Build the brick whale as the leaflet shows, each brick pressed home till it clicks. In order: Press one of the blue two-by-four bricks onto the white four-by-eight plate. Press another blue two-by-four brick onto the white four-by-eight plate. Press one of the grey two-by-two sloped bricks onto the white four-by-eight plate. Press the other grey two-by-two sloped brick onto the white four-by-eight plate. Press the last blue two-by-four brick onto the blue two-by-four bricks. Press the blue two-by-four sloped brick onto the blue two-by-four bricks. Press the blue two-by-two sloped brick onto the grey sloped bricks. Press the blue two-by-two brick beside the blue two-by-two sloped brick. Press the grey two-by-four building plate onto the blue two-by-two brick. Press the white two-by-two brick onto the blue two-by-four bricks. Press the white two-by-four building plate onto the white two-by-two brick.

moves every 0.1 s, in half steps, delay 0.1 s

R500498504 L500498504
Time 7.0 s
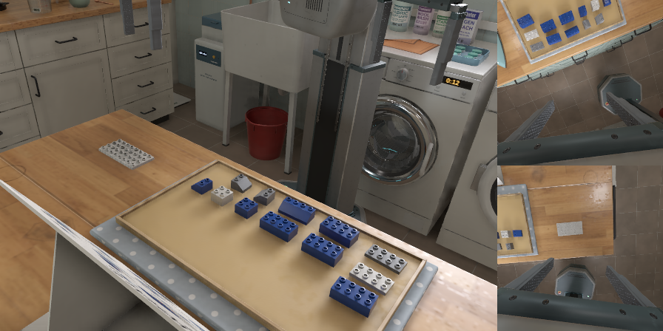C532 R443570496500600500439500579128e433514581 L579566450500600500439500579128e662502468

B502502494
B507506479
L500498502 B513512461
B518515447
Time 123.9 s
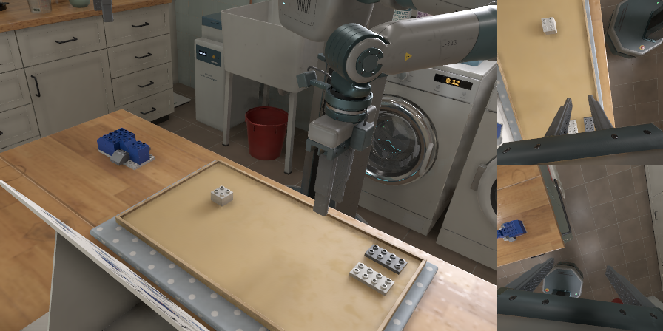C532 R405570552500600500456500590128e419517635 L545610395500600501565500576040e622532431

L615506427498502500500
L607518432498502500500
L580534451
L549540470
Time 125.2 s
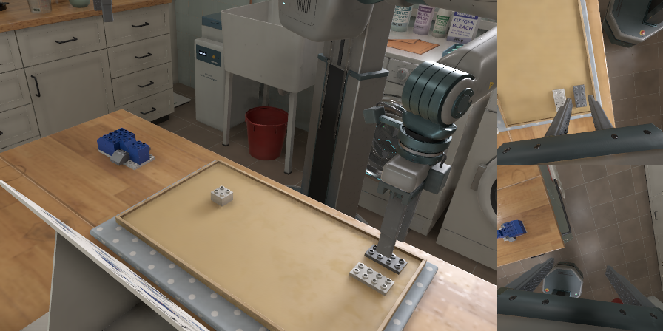C532 R405570552500600500456500590128e419517635 L565618382500600500566500575040e629528435

L500538504
L502538502
L502530502
L500516502
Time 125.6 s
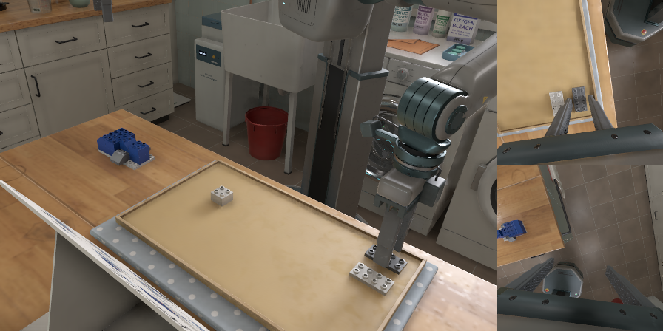C532 R405570552500600500456500590128e419517635 L565624382500600500566500575040e627529434

hold
hold
L502498502500500500478
hold
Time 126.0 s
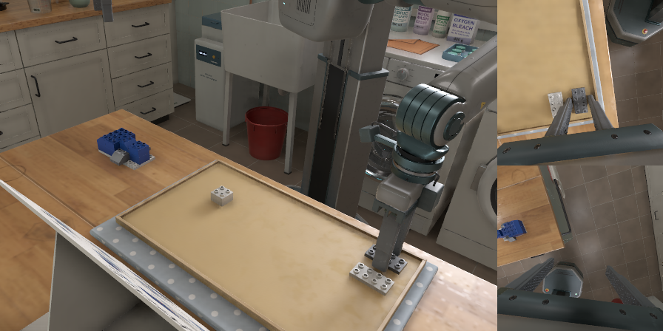C532 R405570552500600500456500590128e419517635 L565625382500600500566500575031e627530434

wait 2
L500494504
L500476504
L496452506
L481424517498488500500
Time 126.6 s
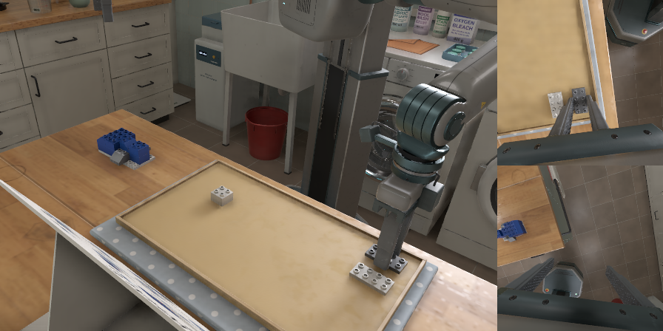C532 R405570552500600500456500590128e419517635 L565624382500600500566500575031e628529434

L457408532500476500500
L428420551500464500500
L405444566502458500500
L389472577502456500500
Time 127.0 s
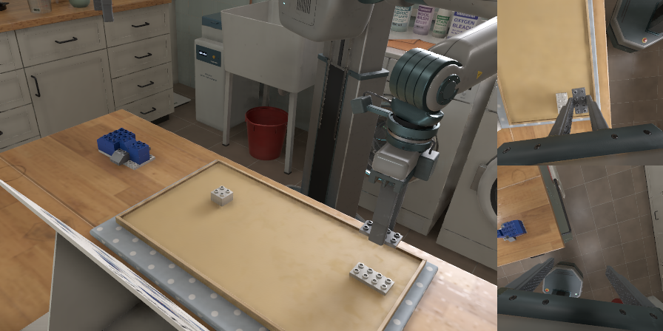C532 R405570552500600500456500590128e419517635 L557611387500600500556500583031e627529434

L383486581502454500500
L383492583500454500500
L383494585500452500500
L381494585500454500500e411540470
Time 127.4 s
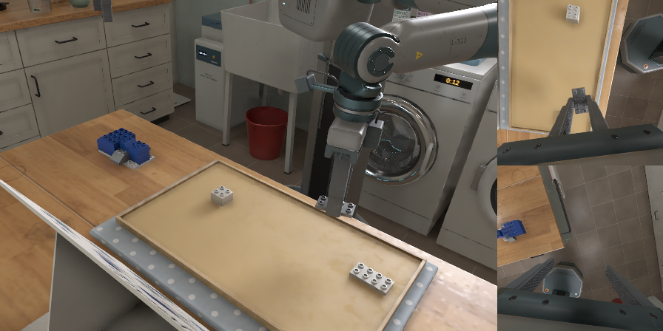C532 R405570552500600500456500590128e419517635 L538609399500600500533500594031e617535429

L381494585500454500500e403536472
L381492583500454500500
L381494583500454500500
L381494583500452500500
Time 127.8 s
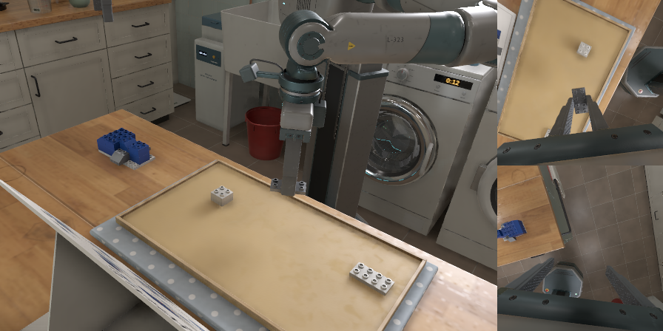C532 R405570552500600500456500590128e420517635 L519608412500600500507500600031e601541425

L381494583500454500500
L381494583500454502500
L383494583500454502500
L381494583500454502500
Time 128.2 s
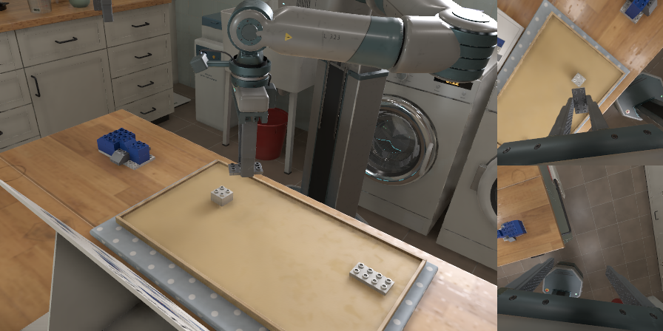C532 R405570552500600500456500590128e420517635 L499608425501600500481500598031e582546423

L381494583500454502500
L381494583500454502500
L381494581500452502500e363520526
L383494583500452500500e363514532
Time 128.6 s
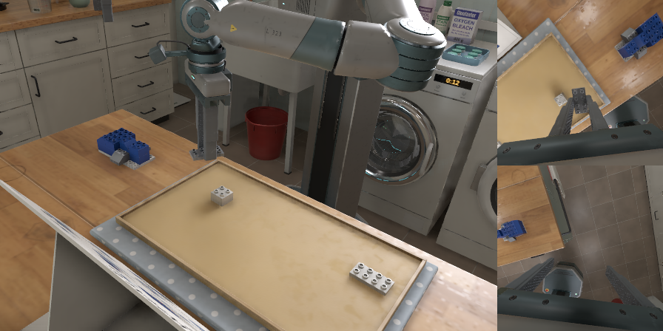C532 R405570552500600500456500590128e420517635 L480607437500600500457500590031e561551425

L381494583500454500500e361512540
L381494583500454502500e366510545
L383500581498454502500
L389516577498456502500
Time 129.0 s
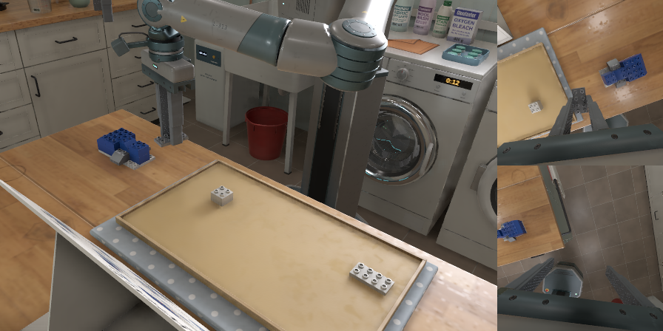C532 R405570552500600500456500590128e420517635 L460607450500600500434500575031e540552432

L401536570500460502500
L430550551500472502500
L461556530
L488540510
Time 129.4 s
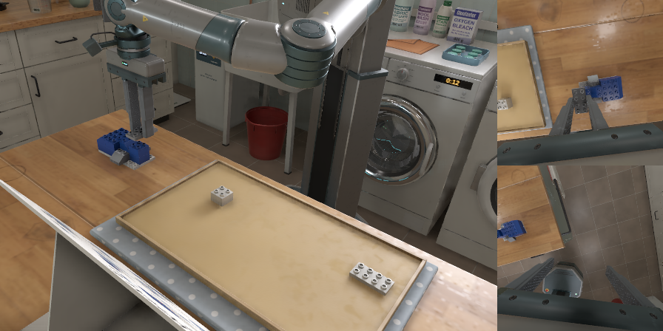C532 R404570552500600500456500590128e419517635 L445612461501600500420500560031e526556439

L500522502
hold
hold
hold
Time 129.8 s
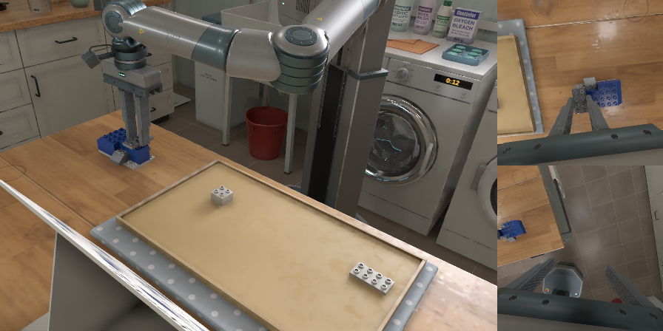C532 R405570552500600500456500590128e420517635 L444617461500600500419500559031e526558439

hold
hold
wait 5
L500500502
L500502504
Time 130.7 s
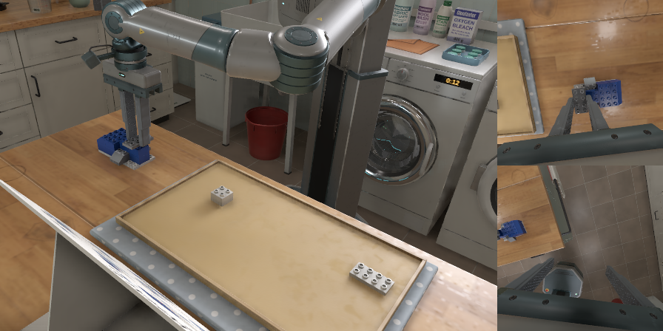C532 R405570552500600500456500590128e420517635 L444617461500600500420500559031e526558439

L500504504
L502506502
L502506502
L502506502
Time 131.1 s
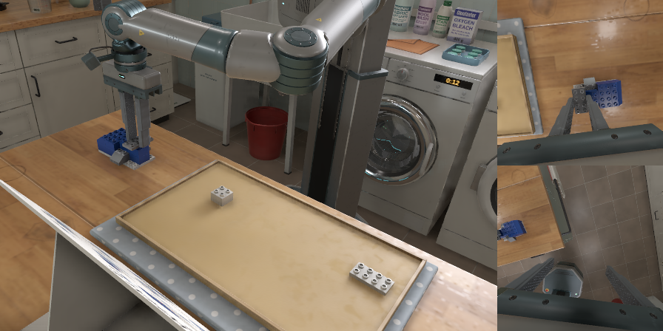C532 R405570552500600500456500590128e419517635 L444618461500600500420500559031e526559440

L502512502
L502518502
L502522502
L502524502
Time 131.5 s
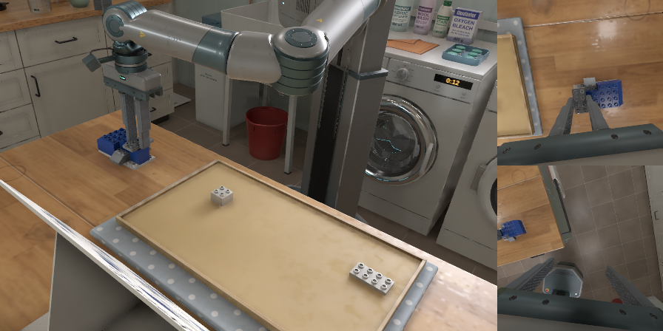C532 R405570552500600500456500590128e419517635 L444619461499600500420500559031e527559440

L502520502500500498500
hold
L502510502
L502502502
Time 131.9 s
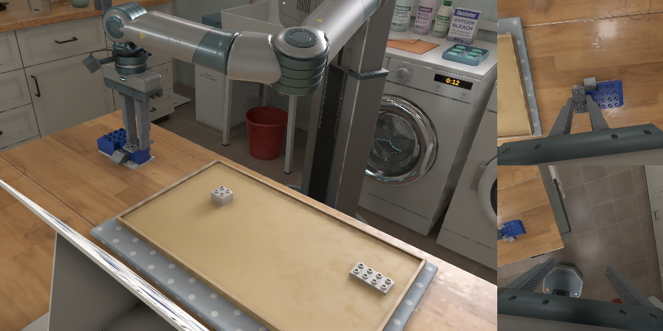C532 R405570552500600500456500590128e419517635 L444619461500600499420500559031e526560440

L502500502
hold
hold
hold
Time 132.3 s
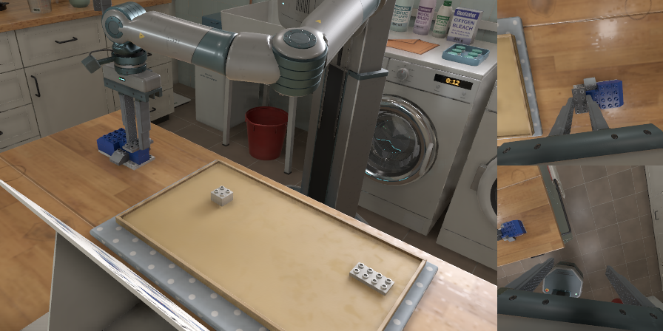C532 R405570552500600500456500590128e420517635 L444619461500600499420500559031e526559440

hold
hold
L502500502500500500512
L502498502
hold
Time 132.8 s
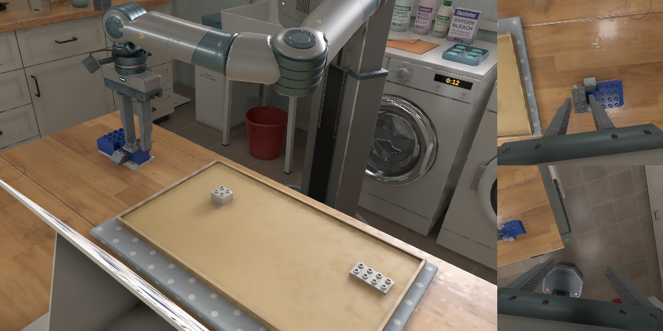C532 R405570552500600500456500590128e419517635 L444619461500600499420500559043e526560440

hold
L502486502
L504468502
L518448489
L541436468500502500500e531464473
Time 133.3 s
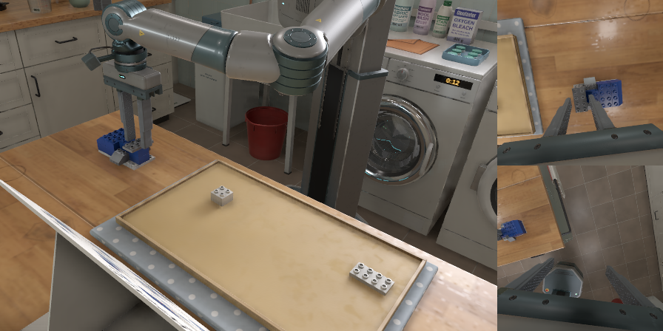C532 R405570552500600500456500590128e420517635 L444616461500600499420500559043e526558439

L568442445500504500500
L589462428500506500500
L601480418502506498500
L605494416502506498500
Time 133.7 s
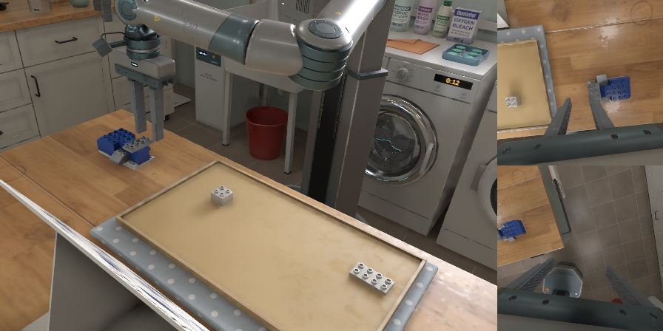C532 R405570552500600500456500590128e420517635 L456608451499600499421500562043e539553432

L607500414
L607502416500506500500
L607502416500506500500
L607500416500506500500
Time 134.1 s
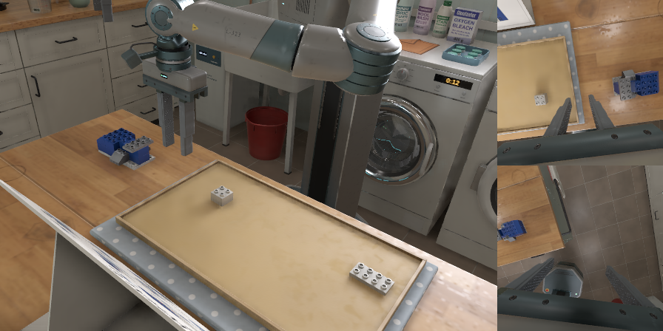C532 R405570552500600500456500590128e420517635 L473609437500600500423500564043e558552426

L605508418500506498500e601480482
L601518418
L581530435500504498500
L556542458
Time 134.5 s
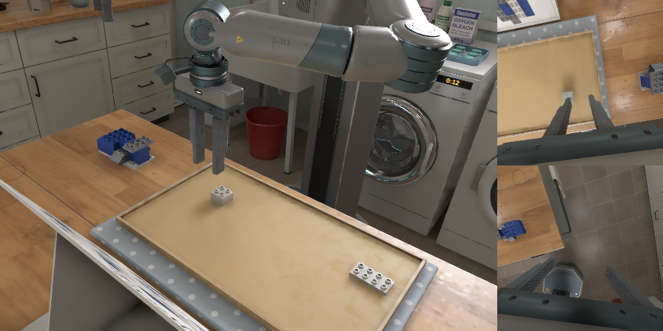C532 R405570552500600500456500590128e419517635 L490611423500600500425500566043e575549424

L529540481
L512526494498502500500
hold
hold
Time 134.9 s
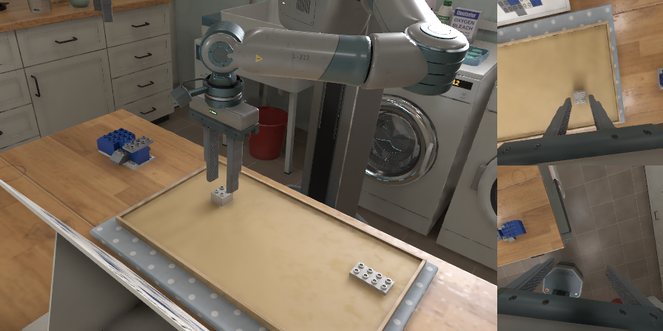C532 R405570552500600500456500590128e419517635 L493617421500600500426500567043e579550424

hold
L500512502
L500526502
L500538502
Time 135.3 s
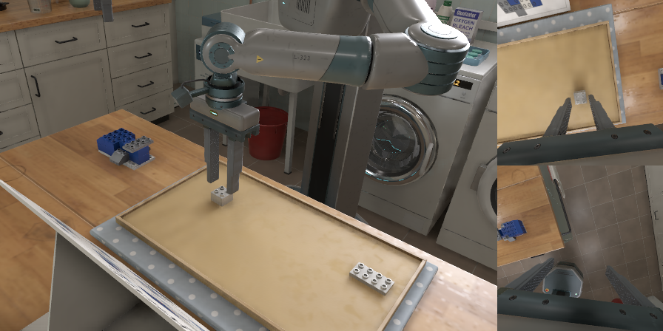C532 R405570552500600500456500590128e419517635 L493618421500600500426500567043e579551424

L500538502
L500526504
L500512504
hold
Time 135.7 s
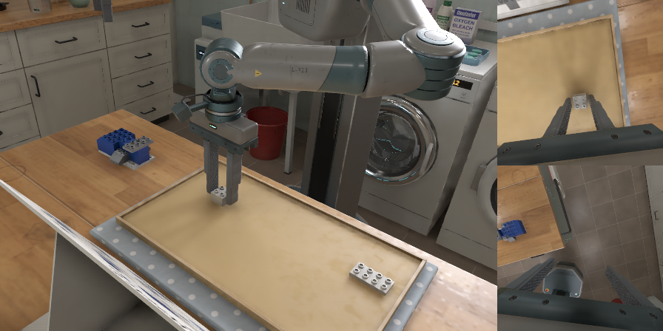C532 R405570552500600500456500590128e419517635 L493624421500600500426500567043e578553424

L502498502500500500475
hold
hold
hold
L500494504
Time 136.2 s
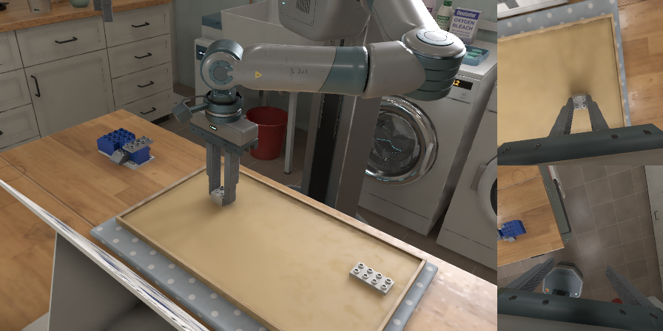C532 R405570552500600500456500590128e419517635 L493624421500600500426500567031e578553424

L500478504
L498454506
L485426515500498500500
L467410529
L442418550500496500500
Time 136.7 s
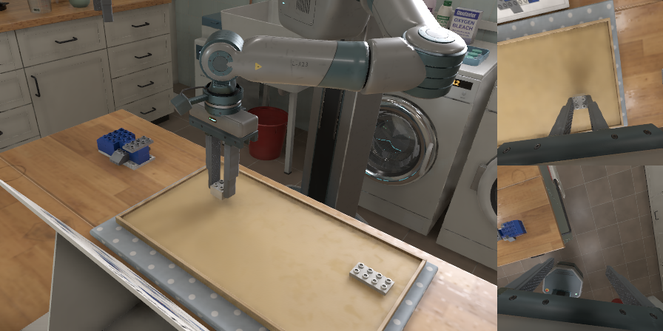C532 R405570552500600500456500590128e419517635 L492617421500600500426500567031e577551424

L419440569500496500500e404496508
L405466582500496500500e388506515
L397482586500496500500e381510521
L398488588500496500500e381514527
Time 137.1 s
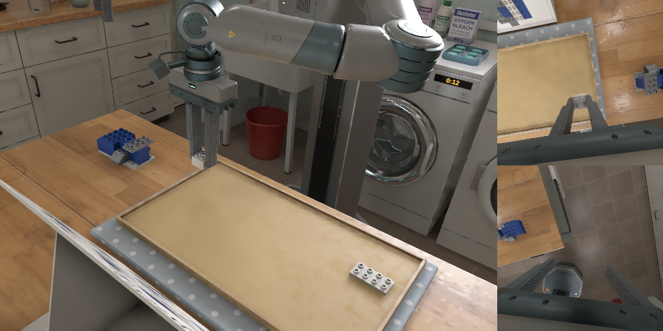C532 R405570552500600500456500590128e419517635 L479607432500600500424500565031e561550425

L396492588500496502500e377512533
L396490588498496502500e377510539
L396492588498496502500e378508545
L396492588500496502500e378506551
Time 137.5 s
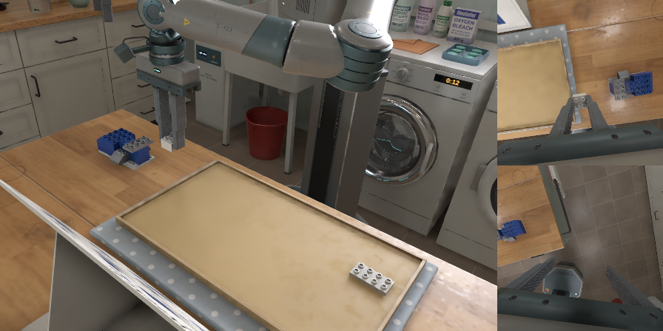C532 R405570552500600500456500590128e420517635 L462606445501600500423500563031e542552431

L396492588500496502500e382500555
L398494588500496502500
L399498588498496502500
L405514582498496502500
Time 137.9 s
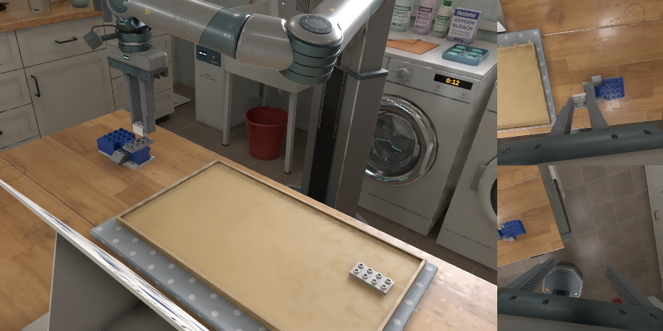C532 R405570552500600500456500590128e420517635 L445606459500600500421500562031e524552439

L415536574500496500500
L442550550
L469554527500498502500
L492538510
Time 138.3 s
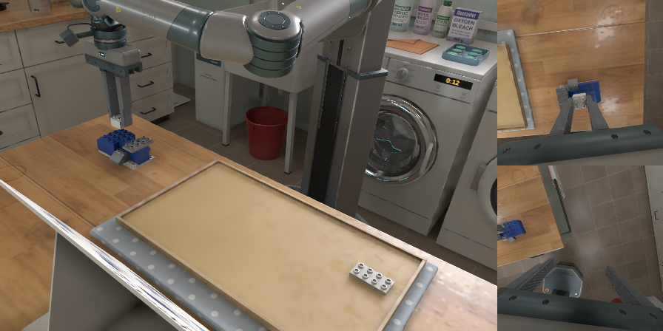C532 R404570552500600500456500590128e420517635 L431611470501600500420501560031e513555448

L502520502
hold
hold
hold
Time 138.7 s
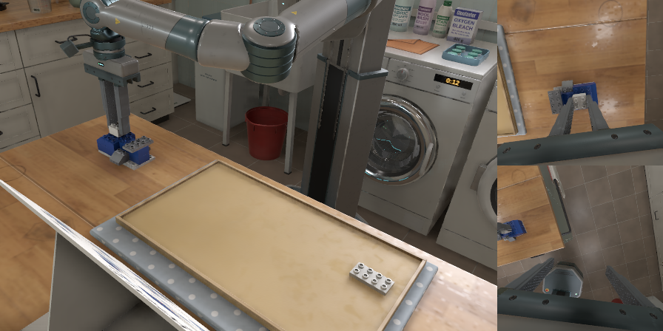C532 R405570552500600500456500590128e420517635 L431615471500600500420500560031e513557448

hold
hold
L502498500
hold
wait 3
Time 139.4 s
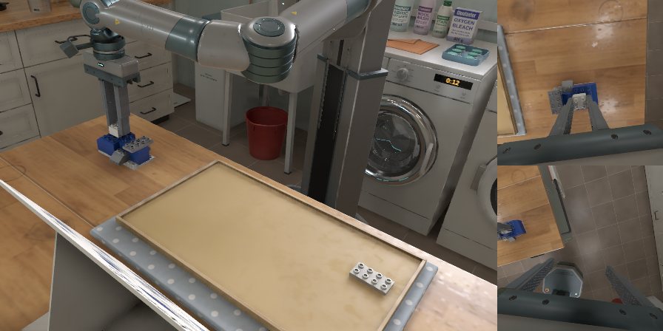C532 R405570552500600500456500590128e420517635 L431615470500600500420500560031e513557448

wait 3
L502500502
L502502502
L502504502
L502504502
L502506502
L502506502
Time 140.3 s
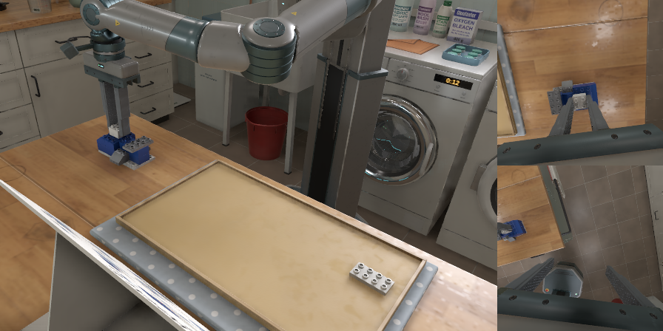C532 R405570552500600500456500590128e420517635 L431616471500600500420500560031e513558448

L502512502
L502516502
L502522502
L502524500
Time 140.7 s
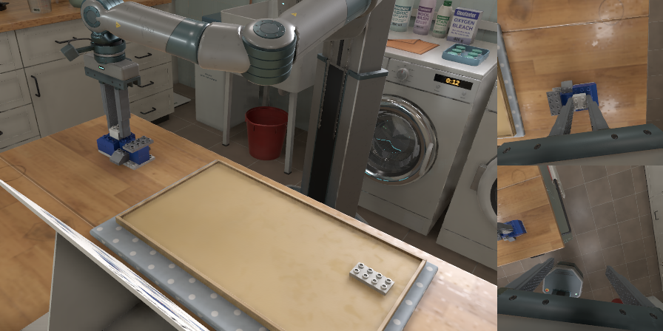C532 R405570552500600500456500590128e420517635 L431617471500600499420500560031e513558449

hold
hold
L502510500
L504500502
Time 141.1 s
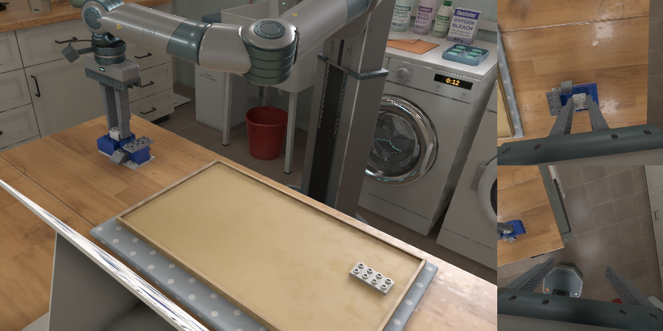C532 R405570552500600500456500590128e420517635 L431618471500600499420500560031e513559449

L504498502
hold
hold
hold
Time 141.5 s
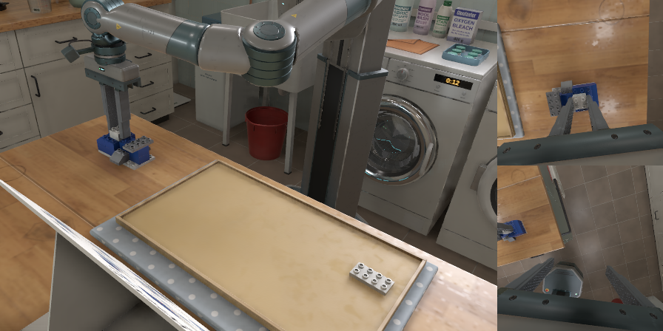C532 R404570552500600500456500590128e420517635 L431618471500600500420500560031e513559448

hold
L502498500
hold
L502498500500500498512
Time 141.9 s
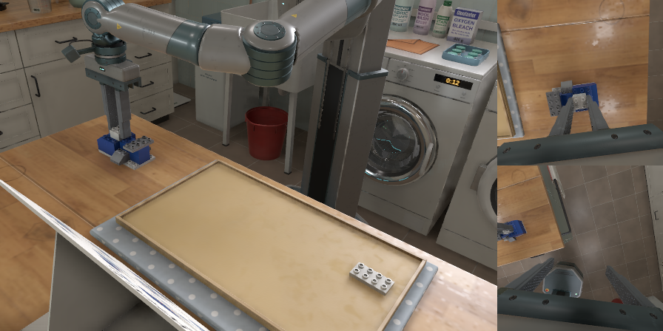C532 R405570552500600500456500590128e420517635 L431618471500600500420500560031e513559448

hold
hold
hold
L502486502
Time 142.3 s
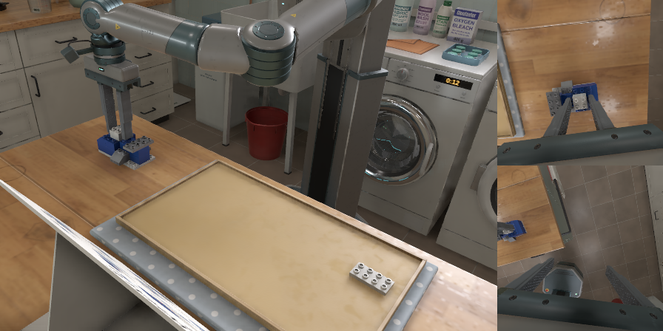C532 R405570552500600500456500590128e420517635 L431618471501600500420501560043e513558449

L502464500e496476498
L517446487
L545434464500502500500
L576444443
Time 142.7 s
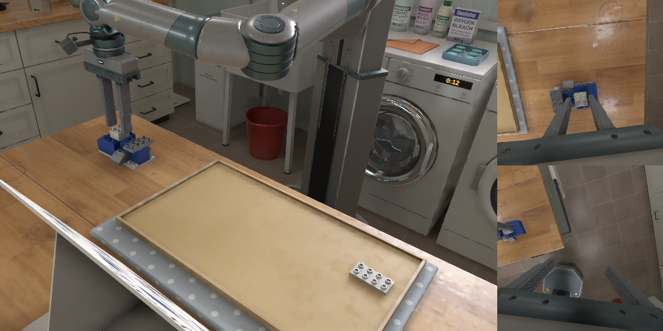C532 R404570552500600500456500590128e420517635 L433611469501600499420501560043e515554446

L597462424
L609484416502502500530
L613496413
L611500413500502500500
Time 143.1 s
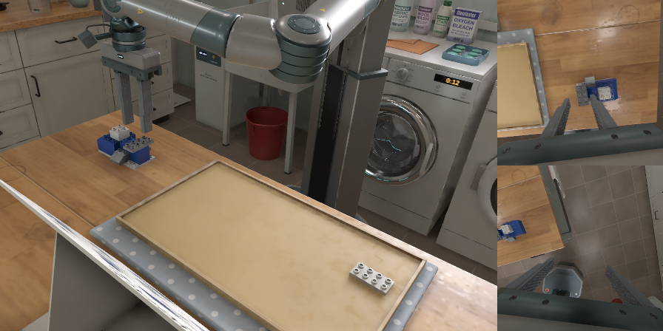C532 R405570552500600500456500590128e420517635 L449607456500600500421500561073e531553436

L613500413500502498500
L611500413500502498500e612486455
L612500411e613484461
L612502411500502498500
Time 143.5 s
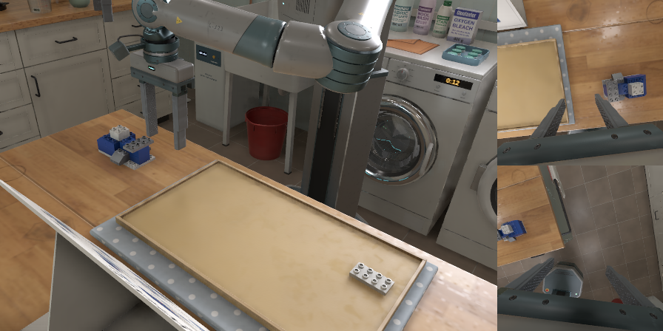C532 R405570552500600500456500590128e419517635 L467607442500600500421500562073e551552428

L613500413500502500500
L613500413500502500500
L613500413500502500500
L613500413
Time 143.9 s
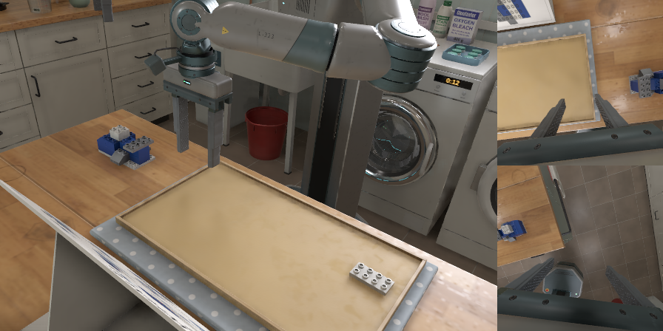C532 R405570552500600500456500590128e419517635 L485608427500600500422500563073e570549424

L611498413500502500500
L611500413
L610500411500502500500
L611500413
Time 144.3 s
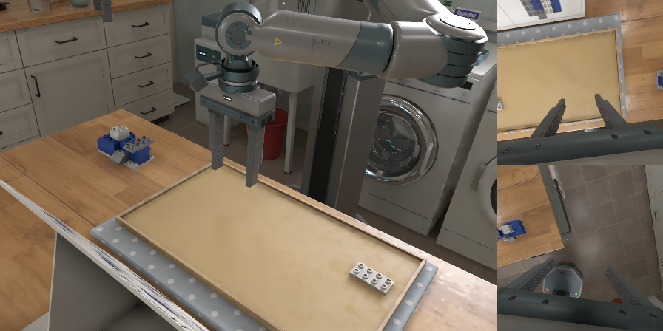C532 R405570552500600500456500590128e419517635 L503608413499600500423499564073e588546423

L612500411500502498500
L612500411498502498500
L612500411
L611498413498502500500
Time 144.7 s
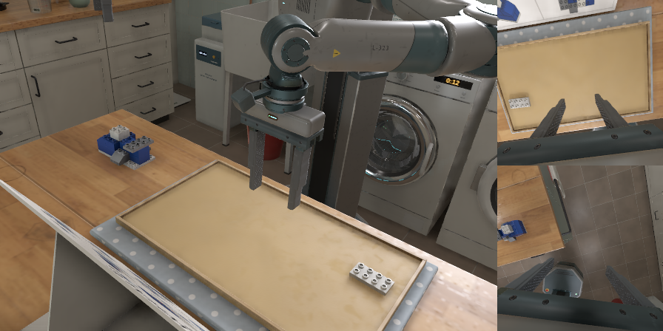C532 R405570552500600500456500590128e419517635 L521609398500600500424500564073e602541425

L613498413
L610498411498502500500
L612500411498502500500
L609506414498502500500
